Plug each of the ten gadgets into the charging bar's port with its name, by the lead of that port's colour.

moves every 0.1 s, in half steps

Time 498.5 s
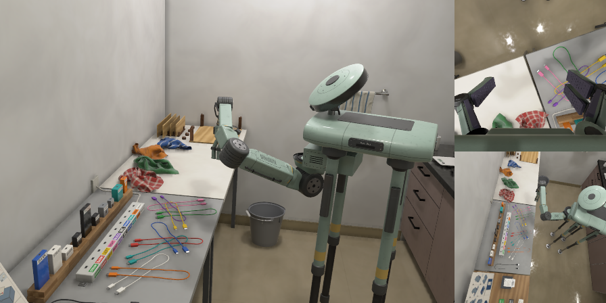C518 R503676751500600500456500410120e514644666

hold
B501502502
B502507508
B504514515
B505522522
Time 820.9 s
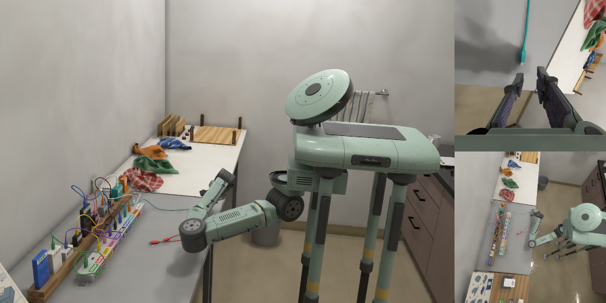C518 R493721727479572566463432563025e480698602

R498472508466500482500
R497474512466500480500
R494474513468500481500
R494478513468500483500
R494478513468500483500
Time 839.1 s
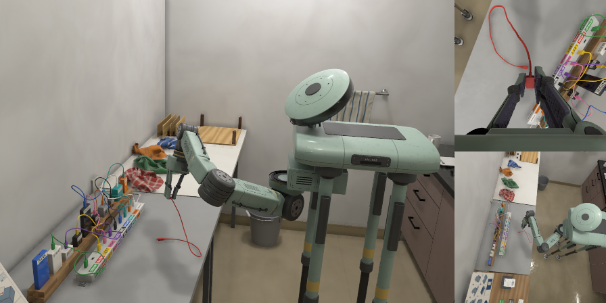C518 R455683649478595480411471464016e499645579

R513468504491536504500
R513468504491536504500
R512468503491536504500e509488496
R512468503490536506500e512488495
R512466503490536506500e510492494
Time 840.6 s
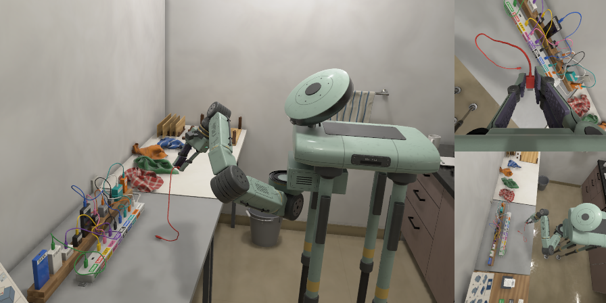C518 R464653651444583495434460563016e509639573

R506458500488532511500
R506460500488530511500
R504474501492518506500
hold
hold
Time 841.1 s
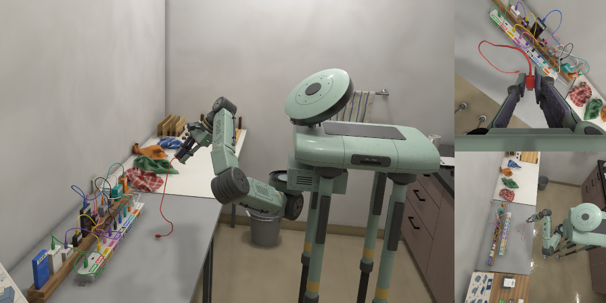C518 R465645652438579501451461578016e510640572

hold
R504480501494514507500
R506458500486526513500e509496496
R506450500483530516500e521486493
R506448500483528516500e536472489
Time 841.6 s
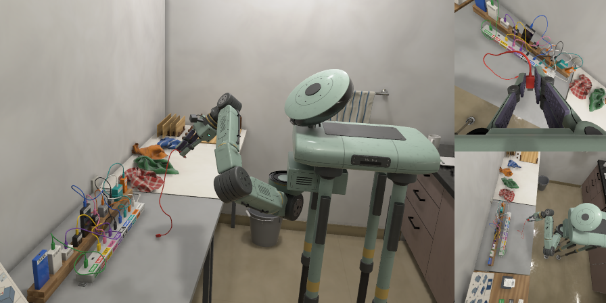C518 R466637652432573505470466589016e512638571

R504446499481526517500e533472493
R504446501480524519500e517484499
R502448501479522521500e508490502
R502448501477520523500e508490500
R502448499476520525500e508492500
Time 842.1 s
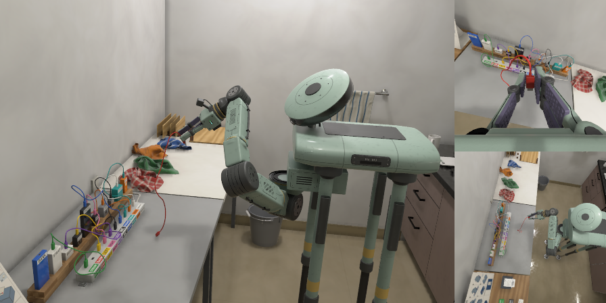C518 R467622652420560507495482598016e517633571

R502448499478520525500e509498496
R501454498483518524500e508502494
R502454499483518522500
R508446494482514520500
R512438487482508520500
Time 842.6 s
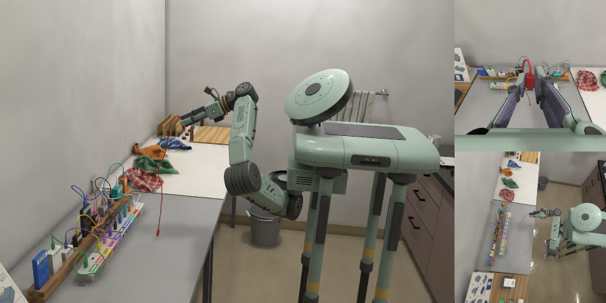C518 R468610651412546511512499599016e519633570

R516442482479506523500
R519450478476506525500
R519460476475506522500
R522470475478504519500
R525478470482500514500
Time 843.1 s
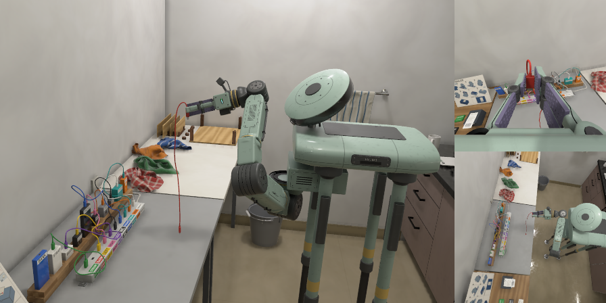C518 R473597645405529508515522596016e524632567

R526486466483498508500
R526498468486496504500e528504483
R526510468486494504500
R525522470487492501500
R522530473489490495500
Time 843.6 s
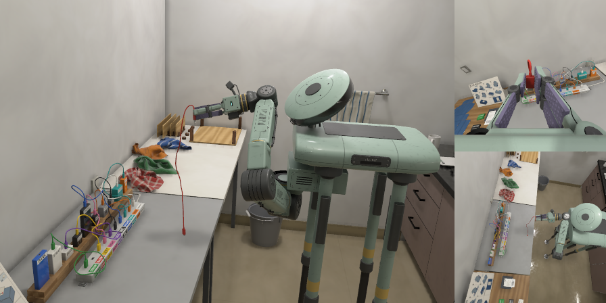C518 R481599635403526499509537593016e531634562

R519540476492488492500
R518546480494486492500e505504495
R515556483496488493500e513508491
R512568487496490491500e516512486
R507584491499490481500e508508492
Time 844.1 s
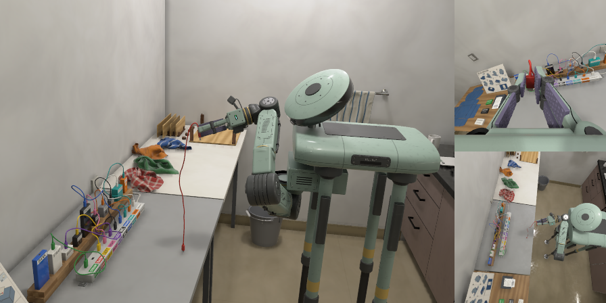C518 R485614631406532488502541591016e535636559

R499600498502490471500e512504493
R488608499505490468500e517504492
R477604492507490469500e522508488
R455594481507494477500e536516481
R433576471506498487500e527532477
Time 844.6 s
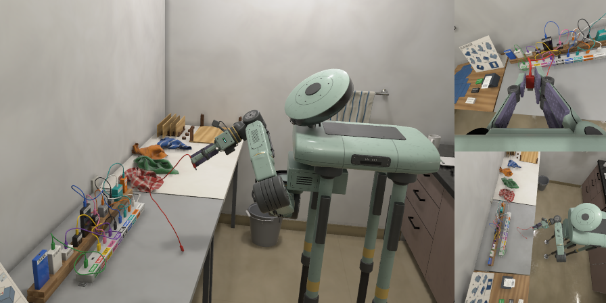C518 R478641628418555482504536593016e540639556

R415556463e505548474
R405540461503502503500e490556476
R402530458504504509500e490562476
R400528455504506514500e491568479
R399526455504506516500e491570481
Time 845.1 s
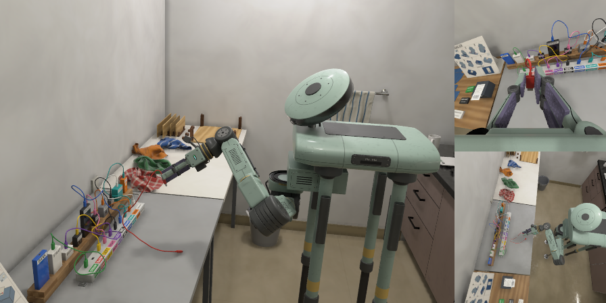C518 R452652617416552487505533594016e539653550

R400526457501506517500e490568485
R402528458501508519500
R402532456502510521500
R406540457502510521500
R410554460502510521500
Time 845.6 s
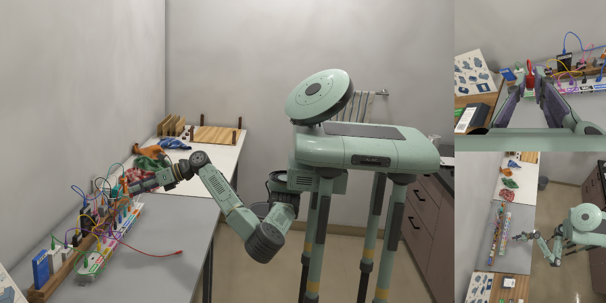C518 R426662605408538495507531595016e537674547

R424568466504508522500
R438584470507508521500
R454594479507510519500
R464596481506508514500
R482558491504504509500
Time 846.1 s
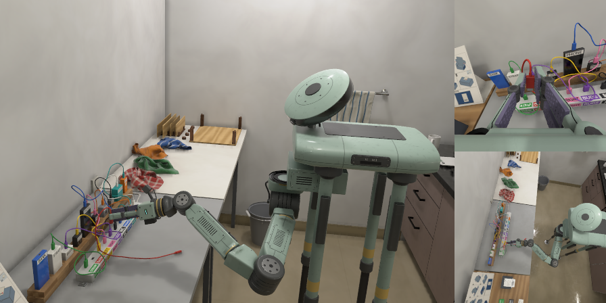C518 R413685599403524504510527596016e540703548

hold
R501500498
hold
hold
hold
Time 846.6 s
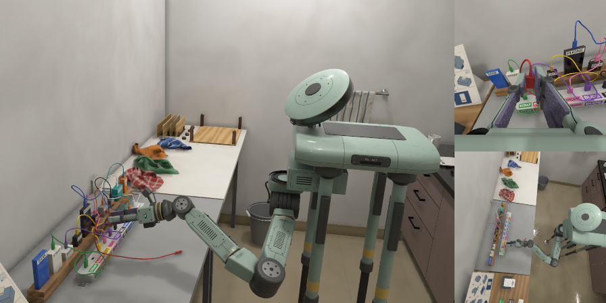C518 R412686599403523504510527596016e541706549

Re501484496
Re511450484
Re514426481
Re513418483
Re512414487
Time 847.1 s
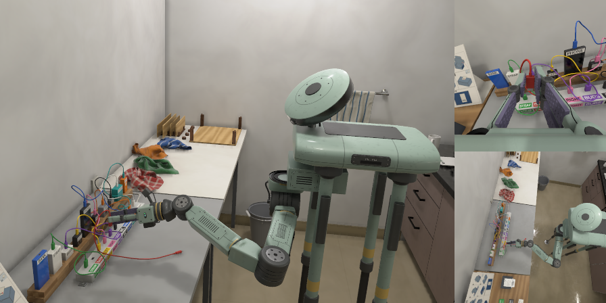C518 R412686599403523503510527596016e544693546

Re513414491
Re509414496
R500500500e506418502
Re505426504
Re504424507
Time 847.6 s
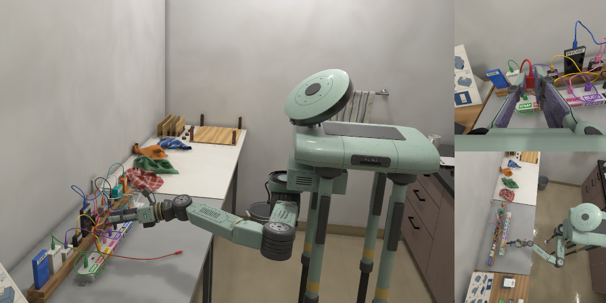C518 R412685599403523504510527596016e546671545

Re502448507
hold
hold
hold
R489544495507502504500
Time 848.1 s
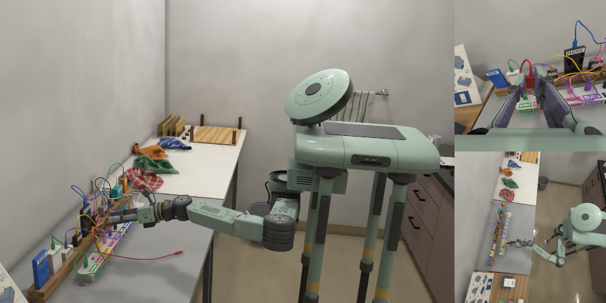C518 R412686599403522504510527596016e546664546

R480590490514506508500
R482610491525506507500
R485598496530502504500
R470578502529502500500
R450558507523502498500
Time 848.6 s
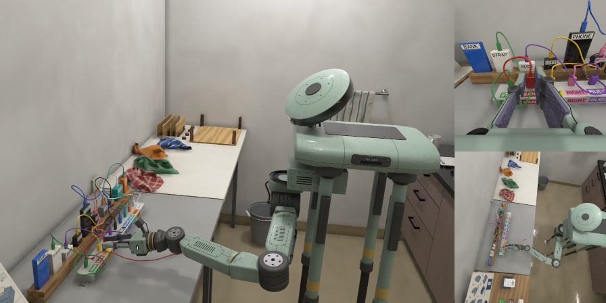C518 R405711598402517512513504599016e545698546

R440534506513500499500
R442514506
R465502505
R489498503
hold
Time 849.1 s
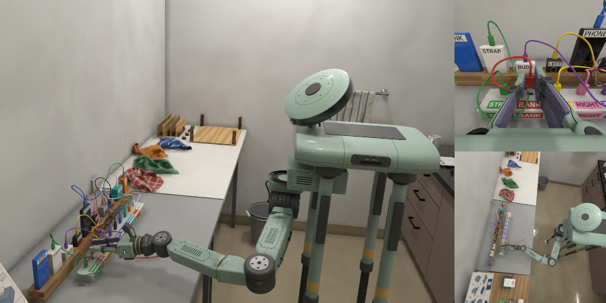C518 R395714599402516512513500599016e536702550

R500498500
hold
hold
R500504506e497510503
R499508512e494516507
R499512512e496518507
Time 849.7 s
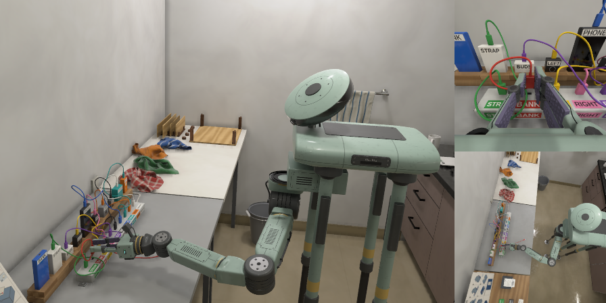C518 R395715600402516512513500599016e535704550

R499512504e499512504
R500510494e502506501
R500504485e505498497
R501500484e507494496
R502498486e505494497
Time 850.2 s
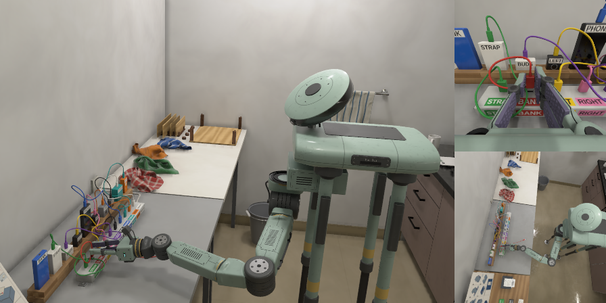C518 R395717599402516512513500599016e536705550

R501498496e500498500
R498500506e498502501
R500500508e495502503
Re498500501
R500502500
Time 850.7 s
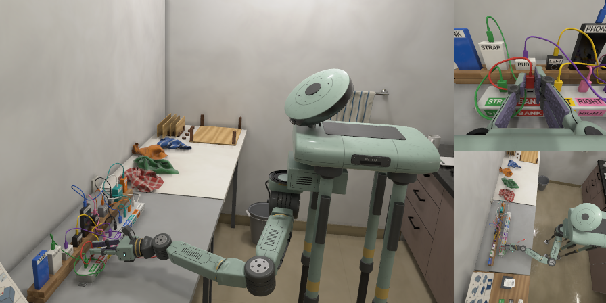C518 R395717599402516512513500599016e536705550

R500504500
R500508500
R500510500
R500514500
R498516499501500498500
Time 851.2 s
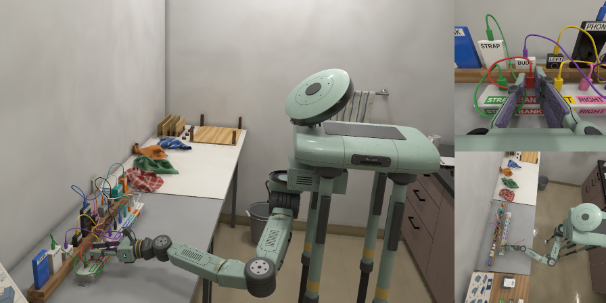C518 R395718599402515512513501599016e536707551

R498516499
hold
hold
hold
R498518501
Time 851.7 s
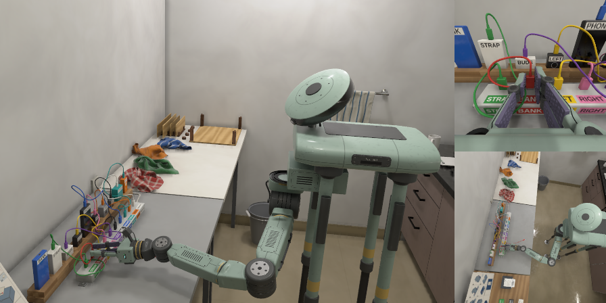C518 R395718599402515513513500599016e536708551

R498526501
R498530499
R498532499
R498532499
hold
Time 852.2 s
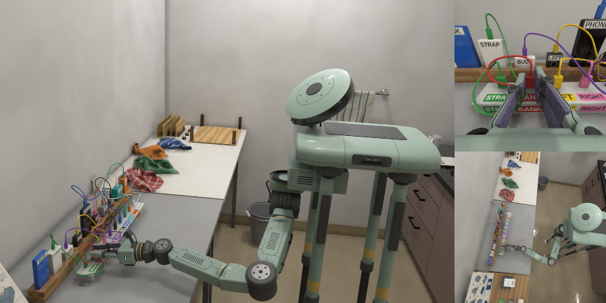C518 R396719599402513513513501599016e537711552

hold
hold
R496514501
R496500501502498492514
R498498501
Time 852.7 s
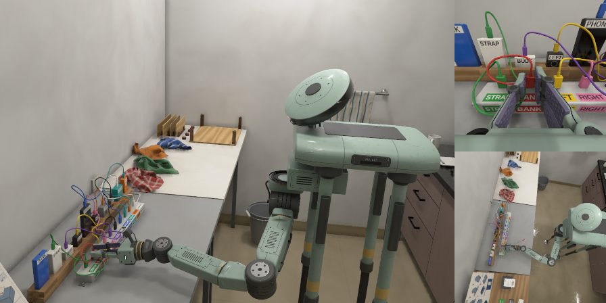C518 R395719599402515512512500599018e537709551

R498498499501500496500
hold
hold
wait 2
R500500500
hold
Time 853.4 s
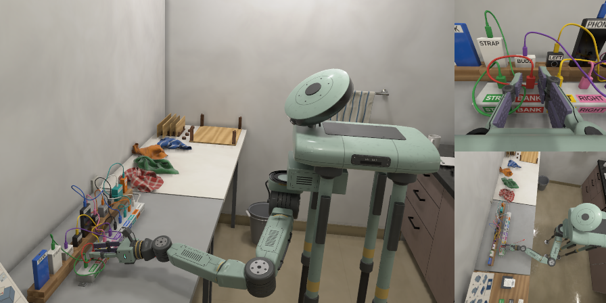C518 R395719599402516512513500599030e536706551

hold
R532492497498500499495
R564480495499498496500e552478479
R575460498500494485500e546422469
R566446508497492472500e521364471
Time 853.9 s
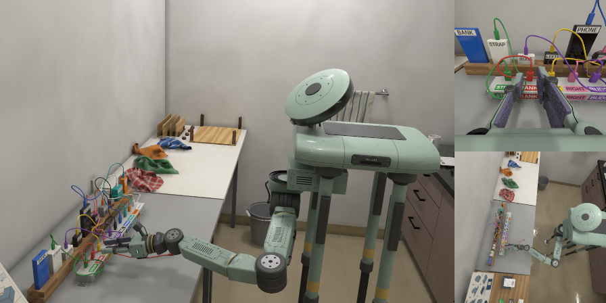C518 R408713598403524509510500600025e544699547

R554442515497490466500e499326483
R543444518498490464500e486320504
R536450519498488462500e483330522
R536458521499488460500e484352533
R537466523500488463500e483402531
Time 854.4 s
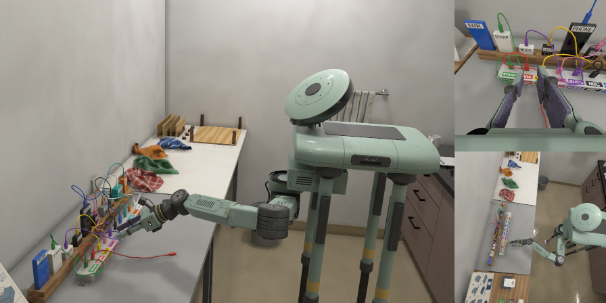C518 R419700603416554499499500600025e542657548

R539476524500488463500e480454519
R539486524500488463500e470490512
R540492522502488463500e464506509
R543498525505488462500e465494513
R543502525504488464500e463496514
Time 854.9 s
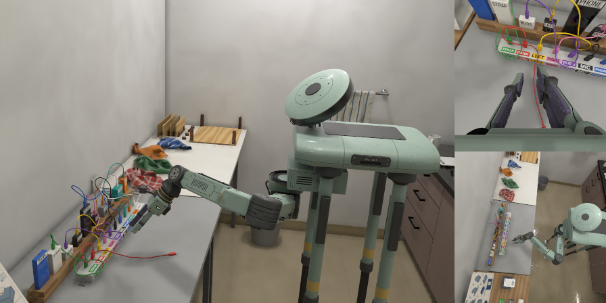C518 R430697609439579492488500599025e535651552

R543506525504486464500e457508513
R542512522506486464500
R542514522508488465500
R543512523508486463500
R542514522508486463500
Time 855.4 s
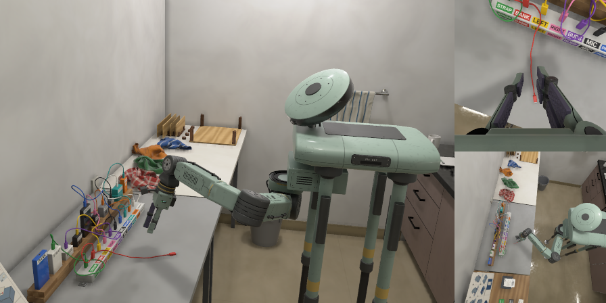C518 R442700615469595492475500597025e526650556

R540516522508488465500
R540518520510486465500e475498514
R539518517512486466500e480500511
R537520517512486466500
R533520516511488468500
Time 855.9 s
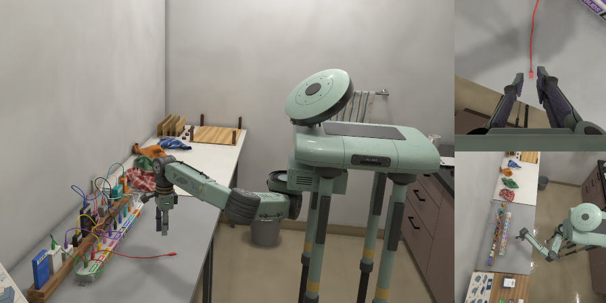C518 R451705620498600499465500594025e519651559

R527520514511488474500
R520516510510490480500
hold
R504502501
R502500501500500500500
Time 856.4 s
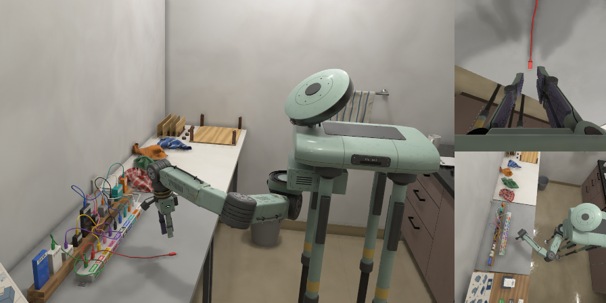C518 R456708622513599506458500591025e517655560

R500500500
R498506499
R498532499500502500500
R498558501500504500500e492524498
R498576501500504500500e493530496
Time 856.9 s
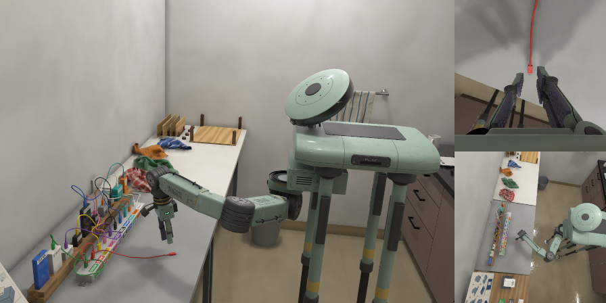C518 R455716622513599506460500592025e516658559

R499580502500504500500e493536494
R502566501e498530493
R504548501
R504522501
hold
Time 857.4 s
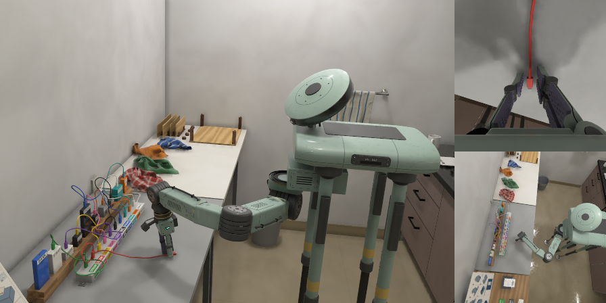C518 R456729622513599506461500592025e515664558

R500502500
R500502500500500500475
hold
hold
hold
hold
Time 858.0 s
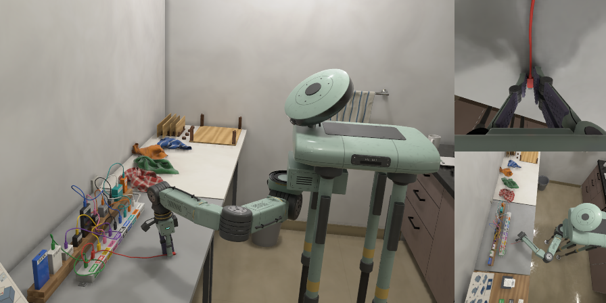C518 R456729622513599506461499592012e515665558

hold
hold
hold
hold
hold
